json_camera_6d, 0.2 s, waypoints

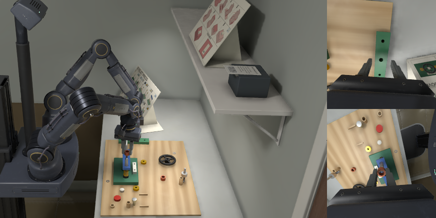R -164 192 1799, -8 88 47, -98 -15 11, 23. L -158 146 2153, -8 88 47, -7 -47 88, 55. Base. Camera 1190, 8 -88 -47
{"right": {"position": [-0.164, 0.192, 1.799], "rotation": [-0.168, 0.450, -0.877, -0.983, -0.146, 0.113], "gripper": 0.023}, "left": {"position": [-0.158, 0.146, 2.153], "rotation": [-0.995, -0.037, -0.094, -0.066, -0.470, 0.880], "gripper": 0.055}, "base": [0.000, 0.000, 0.000]}

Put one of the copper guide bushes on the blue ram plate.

{"right": {"position": [-0.166, 0.209, 1.808], "rotation": [-0.169, 0.451, -0.876, -0.983, -0.146, 0.115], "gripper": 0.019}, "left": {"position": [-0.158, 0.146, 2.153], "rotation": [-0.995, -0.037, -0.094, -0.066, -0.470, 0.880], "gripper": 0.055}, "base": [0.000, 0.000, 0.000]}
